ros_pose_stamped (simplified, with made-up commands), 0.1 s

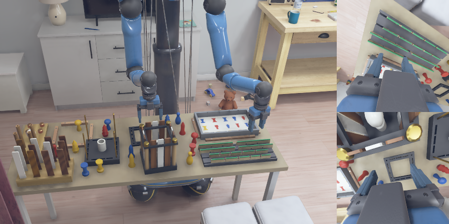R 417 -157 162, 10 2 -99, 0 -100 -2, 94. L 534 358 152, 0 0 -100, 29 -96 0, 54. Base. Camera 1803 -274 1226, -80 12 -59, 14 99 1
right_pose: {position: {x: 0.4172, y: -0.1568, z: 0.1618}, orientation: {x: -0.999, y: 0.000, z: -0.051, w: 0.008}}
right_gripper: {position: 0.0940}
left_pose: {position: {x: 0.5336, y: 0.3581, z: 0.1521}, orientation: {x: -0.989, y: -0.145, z: 0.001, w: 0.001}}
left_gripper: {position: 0.0540}
base: {forward: 0.0000, left: 0.0000, turn_left: 0.000}

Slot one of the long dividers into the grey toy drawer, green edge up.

right_pose: {position: {x: 0.4172, y: -0.1567, z: 0.1616}, orientation: {x: -0.999, y: 0.000, z: -0.051, w: 0.008}}
left_pose: {position: {x: 0.5445, y: 0.3476, z: 0.1408}, orientation: {x: -0.975, y: -0.222, z: 0.001, w: 0.001}}
left_gripper: {position: 0.0209}
base: {forward: 0.0002, left: 0.0001, turn_left: 0.000}
